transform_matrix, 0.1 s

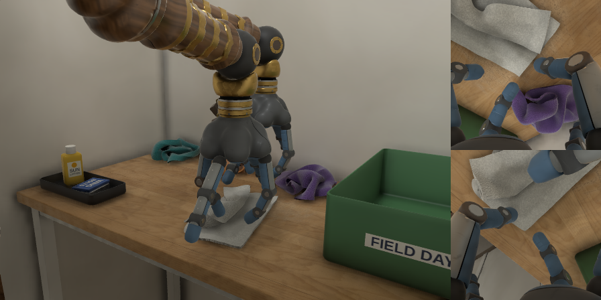R 384 -158 57, 0 0 -100, 6 -100 0, 40, tips 0 -30 179, 146 0 158, 0 30 179, -146 0 157. L 593 -112 76, -1 1 -100, 7 100 0, 39, tips 0 30 179, 142 0 161, 0 -29 179, -143 0 160. Base. Camera -181 -481 339, 83 50 -25, 52 -86 0
right matrix: 0.998 0.063 0.003 0.384 0.063 -0.998 0.002 -0.158 0.003 -0.002 -1.000 0.057; gripper: 0.040; thumb: 0.000 -0.030 0.179; index: 0.146 0.000 0.158; middle: 0.000 0.030 0.179; ring: -0.146 0.000 0.157
left matrix: -0.998 0.067 -0.007 0.593 0.067 0.998 0.005 -0.112 0.008 0.005 -1.000 0.076; gripper: 0.039; thumb: 0.000 0.030 0.179; index: 0.142 0.000 0.161; middle: 0.000 -0.029 0.179; ring: -0.143 0.000 0.160
base: 0.000 0.000 0.000

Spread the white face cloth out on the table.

right matrix: 1.000 -0.020 0.003 0.381 -0.020 -1.000 0.004 -0.162 0.003 -0.004 -1.000 0.052; index: 0.146 0.000 0.157; ring: -0.146 0.000 0.158
left matrix: -0.997 0.074 -0.004 0.584 0.074 0.997 0.000 -0.126 0.004 -0.001 -1.000 0.061; gripper: 0.040; index: 0.147 0.000 0.157; middle: 0.000 -0.030 0.179; ring: -0.147 0.000 0.156
